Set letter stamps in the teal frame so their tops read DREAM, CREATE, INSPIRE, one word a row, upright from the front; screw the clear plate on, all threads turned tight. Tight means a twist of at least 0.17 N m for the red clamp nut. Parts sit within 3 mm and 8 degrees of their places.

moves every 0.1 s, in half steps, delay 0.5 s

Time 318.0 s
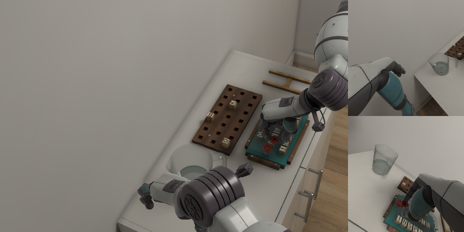C548 R552780473496600500409496541007t521538653i523577655m509555579e632722562 L486731382501600500577499436119t522514652i530370654m506370654e571709277

R533502585498498499500e605510524
R525510567e581510514
R519518546
R509522524
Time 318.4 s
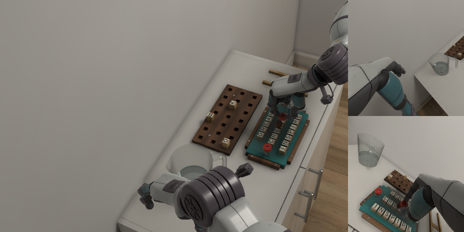C548 R561780495496600500408496539007t521538653i523577655m509555579e657725574 L486731382501600500577499436119t522514652i530370654m506370654e571709277

R503524507
R498514499
R498506499502500501500
R500502500
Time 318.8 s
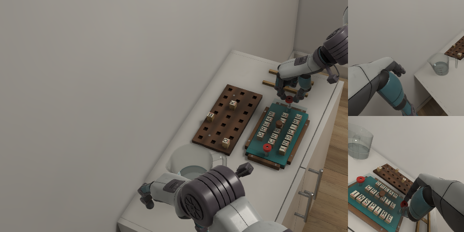C548 R568782511496600500408497538007t521538653i523577655m509555579e679727580 L486731382501600500577499436119t522514652i530370654m506370654e571709277

hold
hold
hold
R501502498
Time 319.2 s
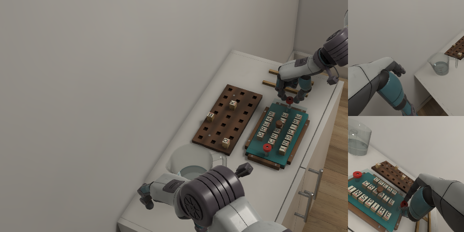C548 R568786513496600500408497538007t521538653i523577655m509555579e683730580 L486731382501600499577499436119t522514652i530370654m506370654e571709277

R504504498500500504500
R503506499
R502506501
R500508500
R500508500t502509498m500501499
R500508500
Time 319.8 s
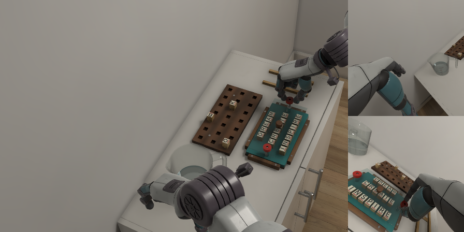C548 R569786513496600500408496538007t521538653i523577655m509555579e683730580 L486731382501600499577499436119t522514652i530370654m506370654e571709277

R500508500
R500506500
R500504500
R500500500
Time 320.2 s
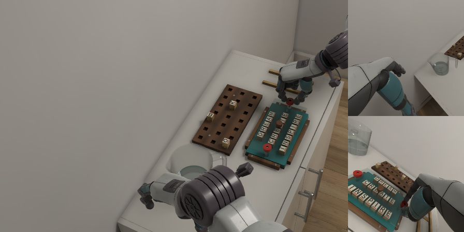C548 R569787513494600500408495538007t521538653i523577655m509555579e684732580 L486731382501600499577499436119t522514652i530370654m506370654e571709277

hold
hold
hold
hold
